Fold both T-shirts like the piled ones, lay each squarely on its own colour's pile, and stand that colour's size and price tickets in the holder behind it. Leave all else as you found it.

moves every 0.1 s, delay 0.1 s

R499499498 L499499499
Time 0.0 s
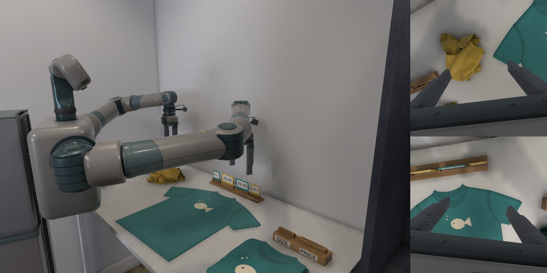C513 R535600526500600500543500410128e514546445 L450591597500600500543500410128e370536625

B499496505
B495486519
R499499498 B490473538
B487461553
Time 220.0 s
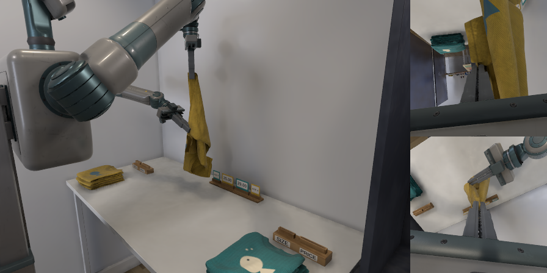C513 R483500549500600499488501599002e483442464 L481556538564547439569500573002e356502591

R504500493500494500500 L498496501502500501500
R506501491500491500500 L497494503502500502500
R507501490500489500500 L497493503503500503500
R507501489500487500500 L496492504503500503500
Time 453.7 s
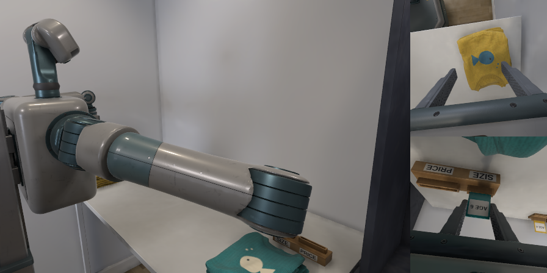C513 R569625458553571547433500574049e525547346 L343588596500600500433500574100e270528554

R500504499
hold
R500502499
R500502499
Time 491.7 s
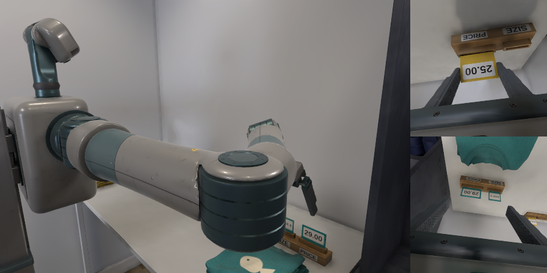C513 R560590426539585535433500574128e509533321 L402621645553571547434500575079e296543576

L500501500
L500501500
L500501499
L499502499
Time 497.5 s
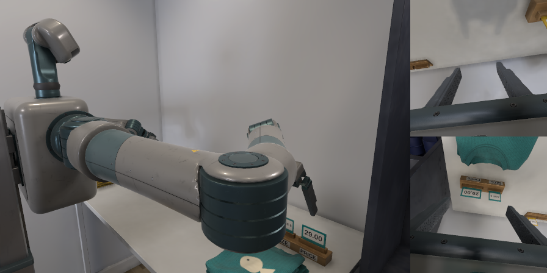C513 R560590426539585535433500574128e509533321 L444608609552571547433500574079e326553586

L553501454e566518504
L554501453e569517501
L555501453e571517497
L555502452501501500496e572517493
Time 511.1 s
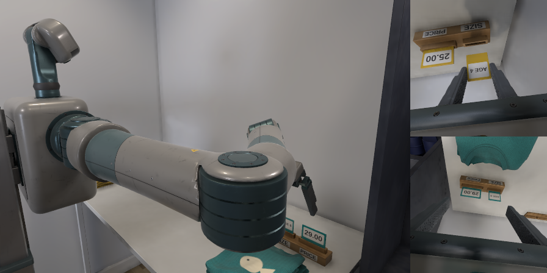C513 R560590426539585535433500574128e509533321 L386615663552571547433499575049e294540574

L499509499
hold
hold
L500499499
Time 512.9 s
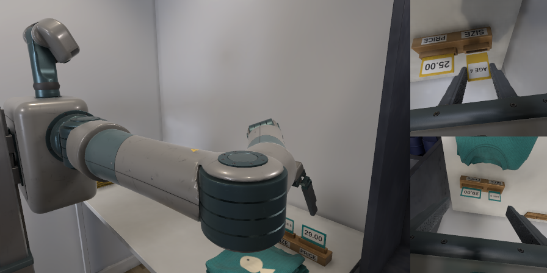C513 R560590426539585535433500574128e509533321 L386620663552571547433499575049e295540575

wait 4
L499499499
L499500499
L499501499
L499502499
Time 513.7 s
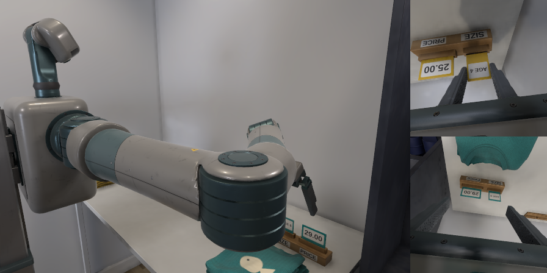C513 R560590426539585535433500574128e509533321 L386621663552571547433499575049e295540575

hold
L500502499
L499502499
L499503499
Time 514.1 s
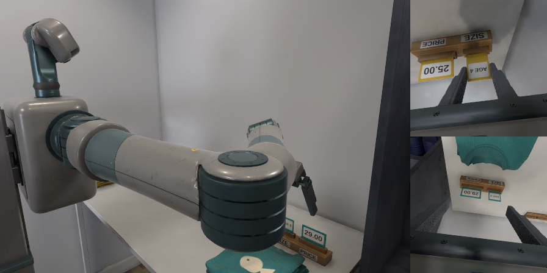C513 R560590426539585535433500574128e509533321 L386622663552571547433499575049e296541576

L499503499
L500504499
L500504499
L500504499
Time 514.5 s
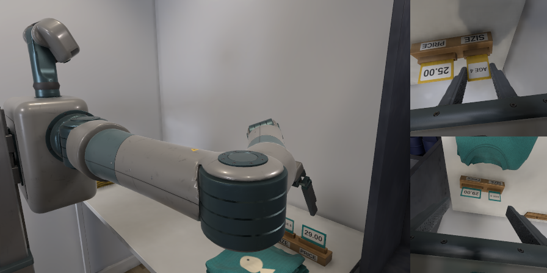C513 R560590426539585535433500574128e509533321 L386623663552571547433499575049e296541576

L499503499
L499503499
L499502499
L499502499
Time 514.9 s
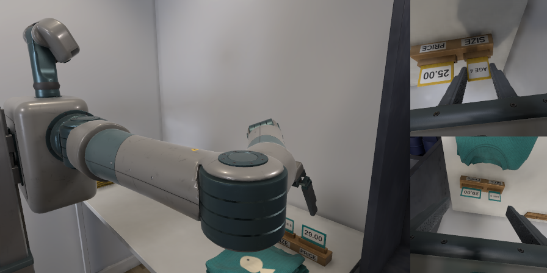C513 R560590426539585535433500574128e509533321 L386625663552571547433499575049e296541576

hold
L499501499
hold
hold
L500501499499500500512
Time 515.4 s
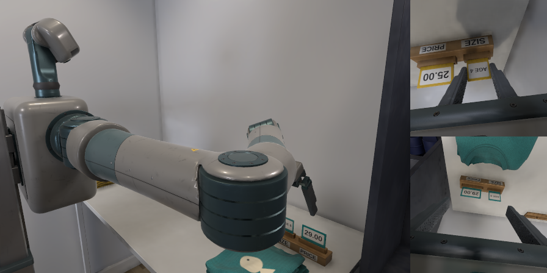C513 R560590426539585535433500574128e509533321 L386625663553570548433500574049e296542576

hold
L500500500
hold
hold
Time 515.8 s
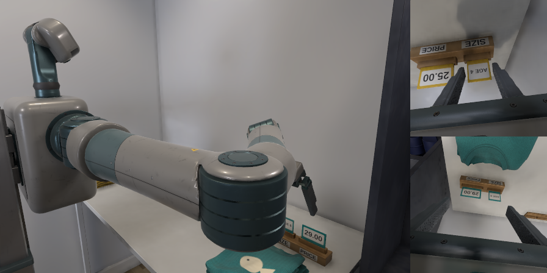C513 R560590426539585535433500574128e509533321 L386626663553571547433500574061e297542576

hold
L497492497
L494486495501500500500
L491478492
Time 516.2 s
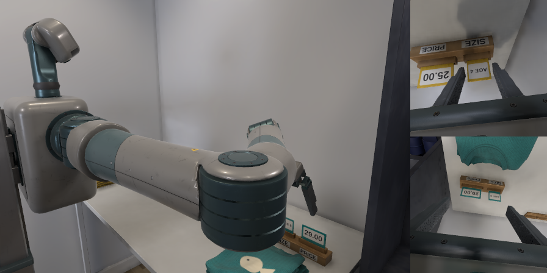C513 R560590426539585535433500574128e509533321 L386625663553571547433500575061e296541576

L489473490
L488469488
L486466485500501501509
L487464480498501503500
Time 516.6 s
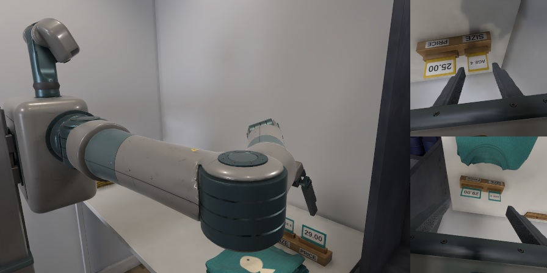C513 R560590426539585535433500574128e509533321 L382616659552571548433499574066e290538572

L487463474496500505513
L487462469494500506500
L487461465494500507509
L487460464493500508500
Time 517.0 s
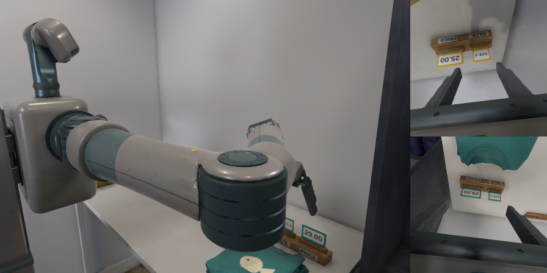C513 R560590426539585535433500574128e509533321 L379604651548576544433499575088e283534567

L486460462493500508510
L485461462492500509500
L483463461492500509510
L482465461492501509500
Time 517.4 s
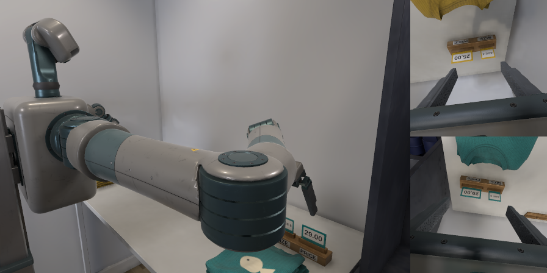C513 R560590426539585535433500574128e509533321 L375592639541583538433499574108e278532563

L481468461492500509509e493499495
L482470463492500509500e496500497
L483472465492500509507e497502499
L484475468493501508500
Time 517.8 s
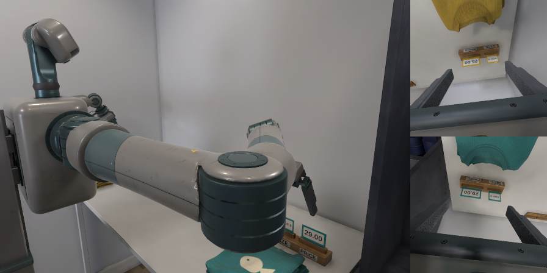C513 R560590426539585535433500574128e509533321 L369583627533589531433499574124e276532561

L486478471494501507504
L488481475495500506500
L490484480495500505500
L493489486
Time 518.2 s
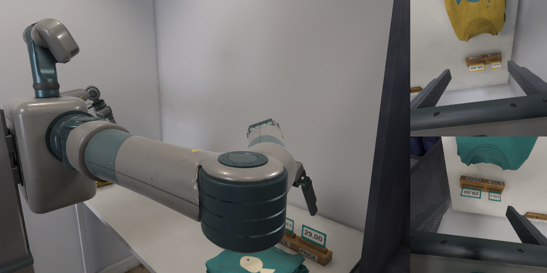C513 R560590426539585535433500574128e509533321 L366577619527593525433499575128e275532561

L496493492
hold
hold
hold
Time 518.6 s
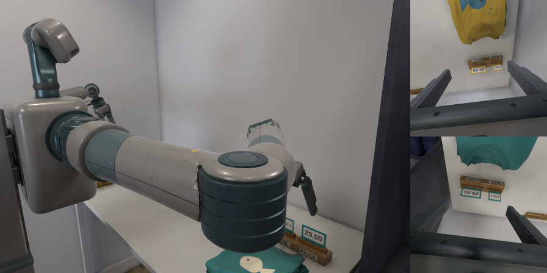C513 R560590426539585535433500574128e509533321 L365575617526594523434500575128e276531561

hold
hold
hold
hold
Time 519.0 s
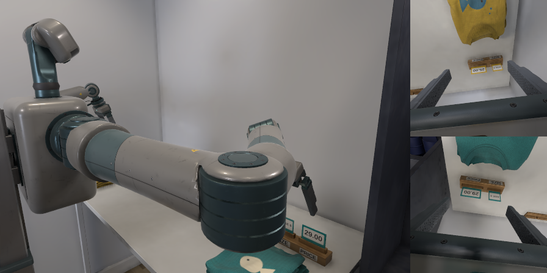C513 R560590426539585535433500574128e509533321 L365575617526594523434500575128e276531561

hold
hold
hold
hold
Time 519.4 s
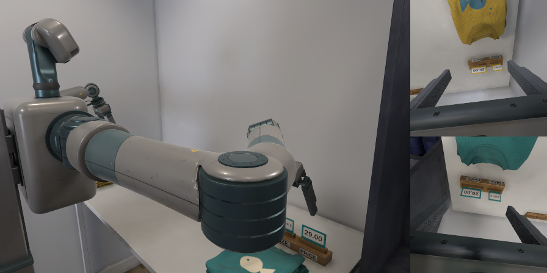C513 R560590426539585535433500574128e509533321 L365575617526594523434500575128e276531561

done
